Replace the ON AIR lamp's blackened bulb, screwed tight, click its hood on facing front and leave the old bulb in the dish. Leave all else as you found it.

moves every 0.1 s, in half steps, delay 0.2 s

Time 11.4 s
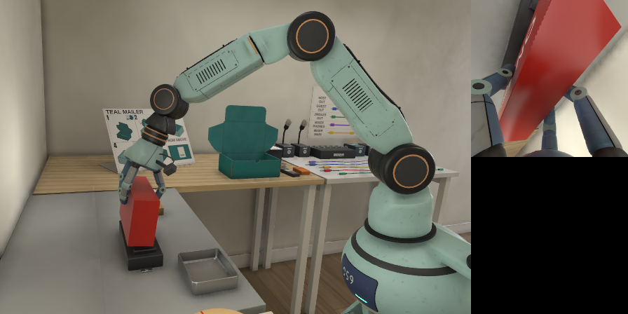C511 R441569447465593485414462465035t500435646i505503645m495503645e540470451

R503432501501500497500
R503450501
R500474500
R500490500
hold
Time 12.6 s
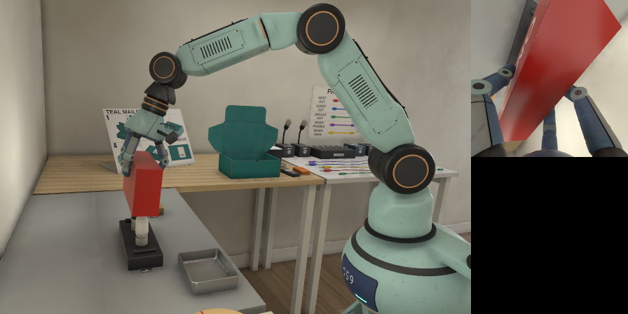C511 R443553448468594487413466464035t500435646i505503645m495503645e545466451

R573498551503500492500
R576502552503500492500
R570520548503500492500
R556540541
R535566525
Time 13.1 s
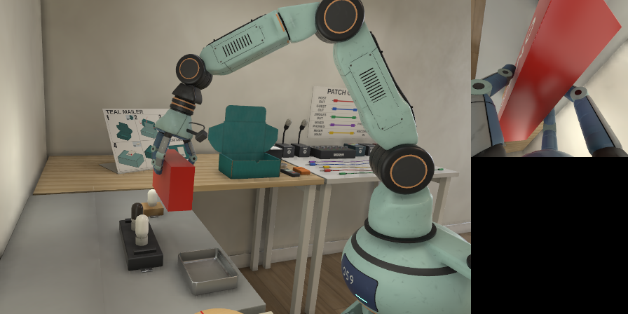C511 R461554460473596489412471464035t500435646i505503645m495503645e555459454

R520584514501500497500
R508590505
R503582503
R500562500
R500542500
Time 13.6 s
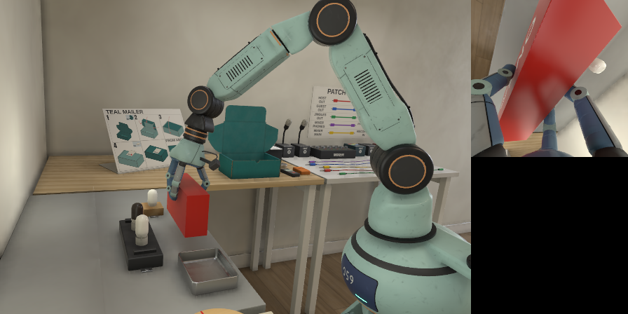C511 R468574465475596489411473463035t500435646i505503645m495503645e552460456

R500528500
R502520499
hold
R502502499
hold
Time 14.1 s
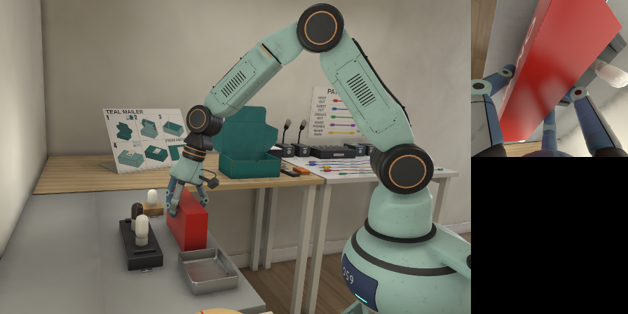C511 R468583465475596490411473463035t500435646i505503645m495503645e546465457

hold
R500500500
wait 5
Ri469481469m531481469
Ri470481469m530481469
Rt500537497i472482472m528482472
Rt500524502i493494493m507494493
Rt500500505i538520509m462520509
Rt500485501i561532505m439532505
Ri569534499m429535498
Rt500484497i546525491m453526491
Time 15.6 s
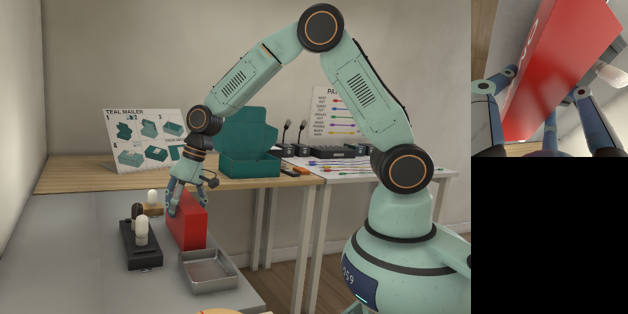C511 R468583465475596490411473463054t500437649i517511651m483512651e546465457

Rt500492498i519512493m481511493
Ri504504497m498502498
hold
Rt500501500i498500500m501501499
R500498500i499500500m499502498
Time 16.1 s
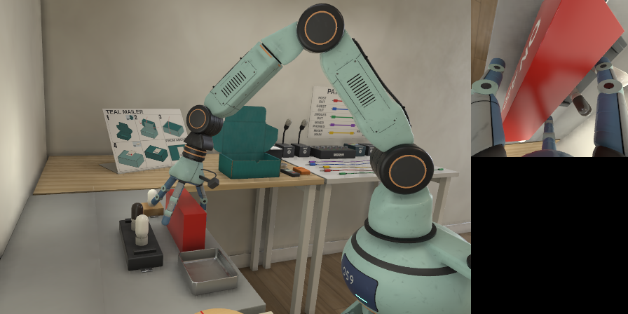C511 R468583465475596490411473463142t500417647i573541647m428540648e546465457

R500490500m497502497
R500476500m497502497
R500456500m496503497
R500442500500502500500t500507500i493496500m503499497
R500450500497508499500t500512500i489494500m507497496
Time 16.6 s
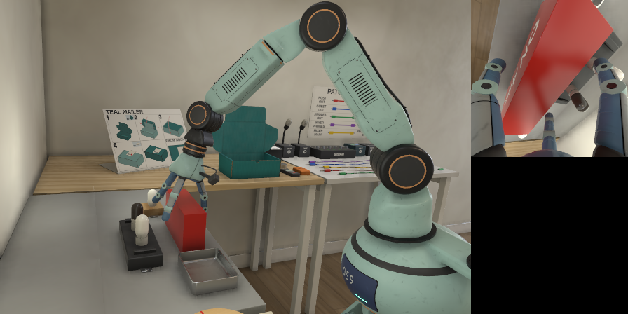C511 R468580465475596490411473463142t500418647i572541647m433538650e548464456

R497466499494520496500t500512500
R490474497488542492500t500509499i491495499
R483476496482564487500t500506500i491495500m507496499
R479482495481582484500t500505500i490495500m509494500
R474488495480590482500t500492500i490494500m510494500
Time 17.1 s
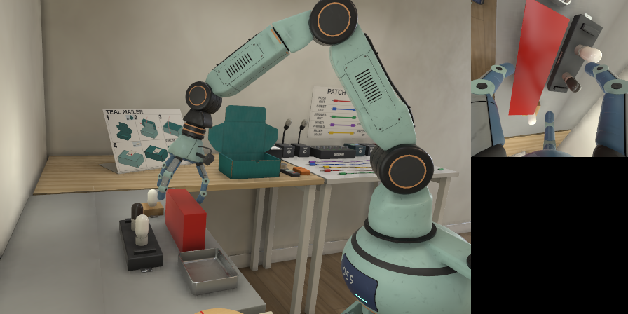C511 R467568464476597489404475487121t500432647i559534647m440535647e553460456

R472492494482594481500i490494500m510494500
R474496495482596481500i490494500m510494500
R474498495485596482500i490494500m510494500
R476498494487594483500i490494500m510494500
R476500494490596485500i490494500m510494500
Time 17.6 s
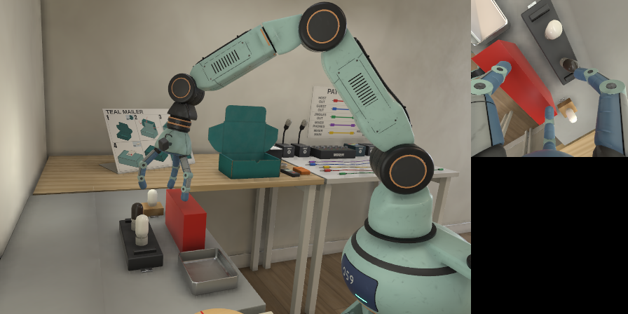C511 R460566463484598490427495569102t500425647i544525647m455526647e547464456

R476500494492598484500i491495500m510494500
R476500494492596484500t500520501i490495498m510495498
R476500494494596485500t500516500i496498500m504498500
R476500492497598486500t500520500m502499500
R476502492498598488500t500514499
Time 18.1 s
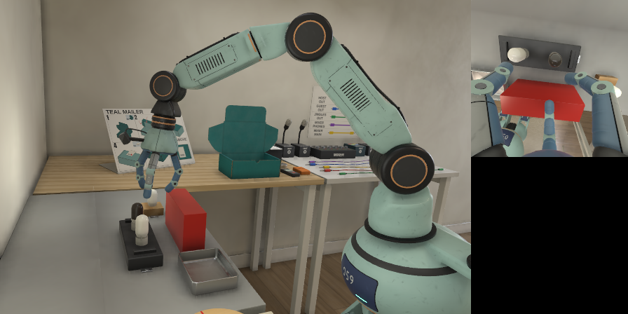C511 R454566461491599493510508599074t500435648i530517646m469518646e540470455

R474504493500598489500t500513500
R473504496502594489500t500512500
R474510493503592490500t500512500
R476516492504582494500t500506499i492496498m507496498
R485516495503560497500t500516495i478487491m522488491
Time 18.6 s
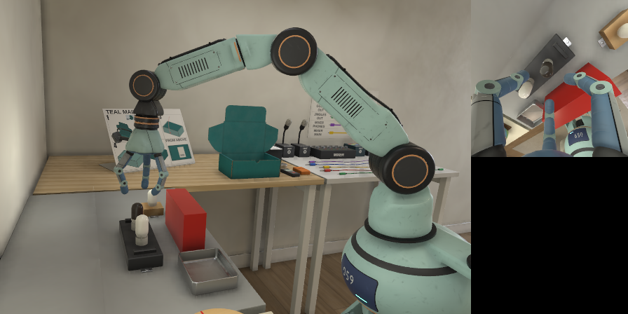C511 R447566460498600498585503553060t500457647i530517647m470517646e532478454

R493512498501536497500t500505499i495497499m505497499
R498506501500516500500t500501501i507504502m493504502
R500502500500504500500
hold
hold
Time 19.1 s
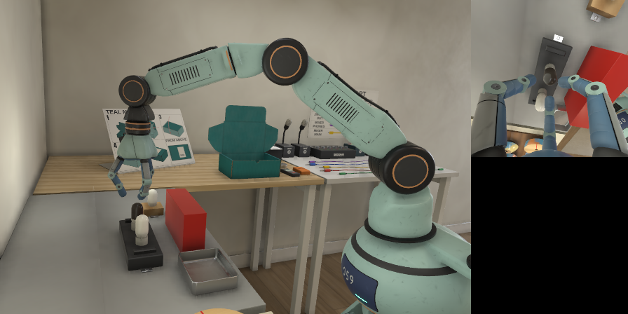C511 R444570459500600500599500516044t500466646i524514646m476514645e528484454

hold
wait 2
R500512500t500505500i496497500m504498500
R502526499
R502542499t500505500i496498500
R503550501t500502499i496498499m503498499
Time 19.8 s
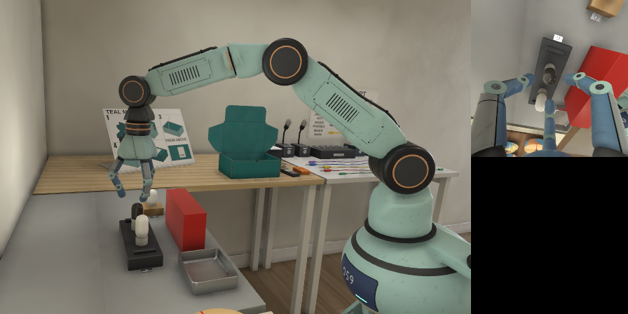C511 R444570459500600500599500516052t500466647i529517647m471517646e527484454

R502544499t500508498i489494496m510494497
R502532499t500504500i496498500m503498500
R500516500i497499501m502499501
Rt500502501i499500502m501499502
Rt500503501i497498501
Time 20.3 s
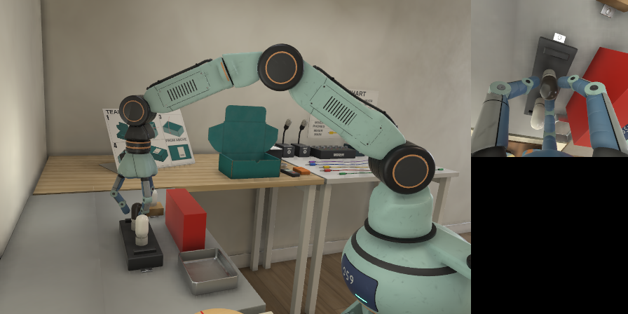C511 R445581459500600500599500516032t500475645i520511645m479512645e525487454

Rt500504500i496497500m504498500
Rt500505500i496497500m504498500
Rt500505500i499500500m504498500
Rt500499500m504498500
R500500500500494500500t500505497i492495496m506496497
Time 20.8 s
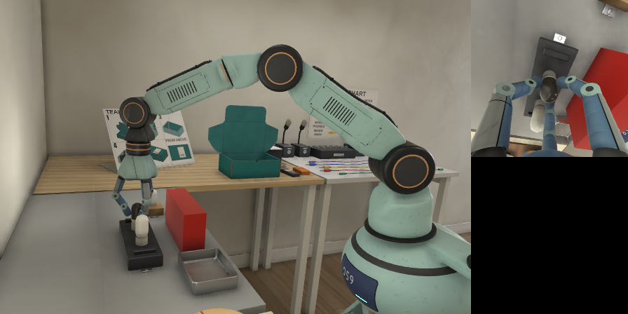C511 R445582459500600500599500516027t500478647i518510647m481511646e525488454

R500500500500454500500t500512494i483489491m514491492
R500500500500412500500t500515493i481488489m517490490
R500498500501394502500t500514494i483488490m517493491
R501498497501388502500t500516493i484485489m521494489
R501498497500390500500t500514494i486486491m519495491
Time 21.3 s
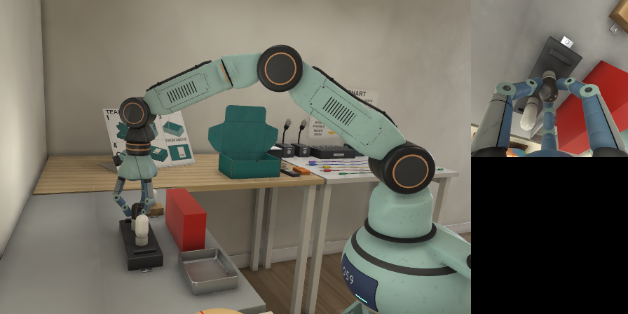C511 R445582459501600500588500547024t500479646i514512646m482507646e525488454

R500498500500390500500t500514494i484486490
R500498500500390500500t500516493i480485488m519490489
R500498500500390500500t500518492i478484486m522489487
R500498500500390500500t500518491i477483484m523488486
R502498499500390500500t500518491
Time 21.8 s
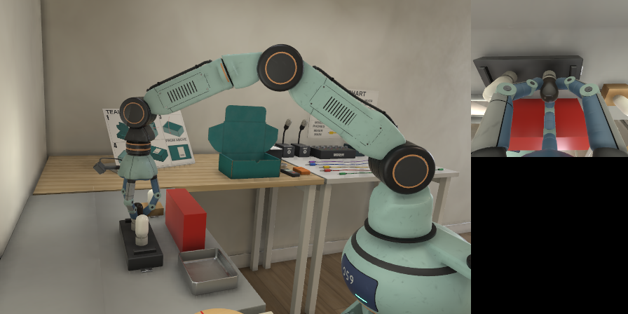C511 R444582459500600500504500600023t500480646i516510647m484510646e525487453

R502498499500388500500
R502498499500390500500
R502498499500390500500
R502498499500390500500
R502498499500390500500
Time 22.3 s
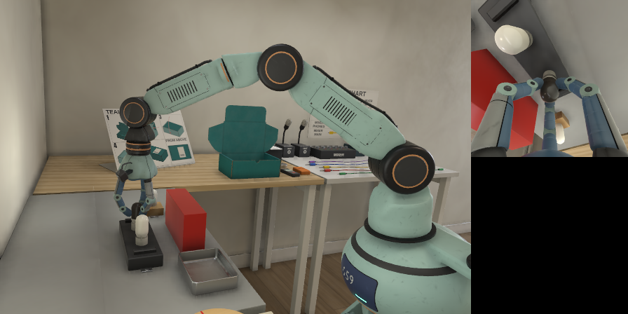C511 R444582459500600500415500553023t500480646i516510647m484510646e525487454

R502496499500392500500
R502496499500390500500
R502498499500390500500
R502496499500390500500
R502496499500390500500
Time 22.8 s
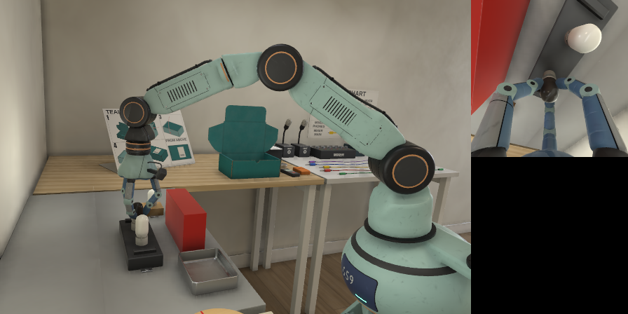C511 R444582459500600500411500454023t500480646i516510647m484510646e525487454

R502496499501390502500
R503496501501390502500
R503496501500390500500
R503496501500390500500i478482484m523489486
R503496501501390502500
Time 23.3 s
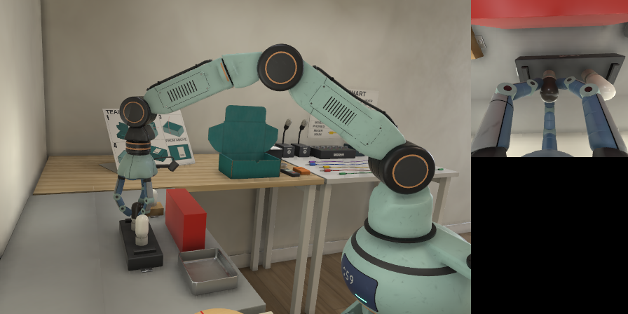C511 R444581459500600500494500400023t500480646i516510646m484510646e525487454

R503496501501390502500
R501496502500390500500
R501496502500396500500
R501496502501434502500
hold
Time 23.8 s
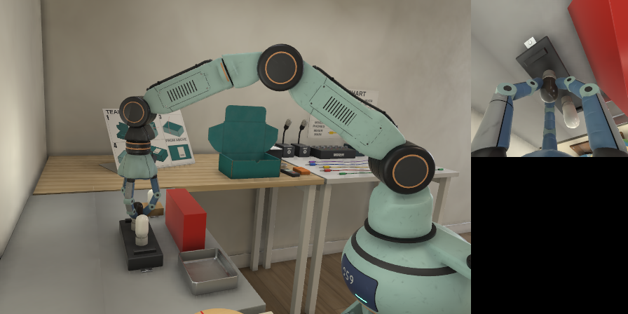C511 R444581459500600500583500444023t500480646i516510646m484510646e525487454

hold
R500496500500500500500
Rt500514493i482486489m517491490
R500498500500498500500t500505498i494495497m506497497
R501498502500504500500t500499500i501500500m499500500
R500498500500544500500t500497500i503501500m497502500
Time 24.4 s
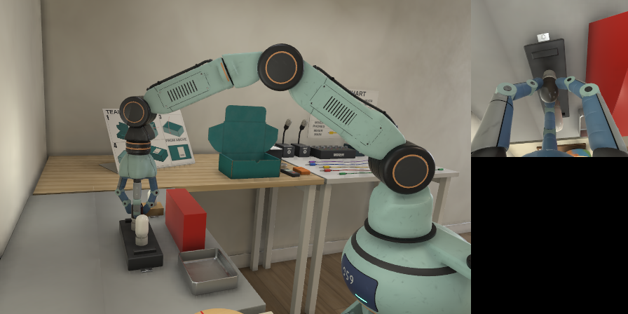C511 R444581459500600500596500471023t500480646i517510647m484510646e525487453

R500500500499588498500t500495500i504502500m496502500
R500500500499606498500t500494500i505503500m495502500
R500502500500610500500t500497500i504503500
R500500500500610500500
R500500500500610500500i501500500
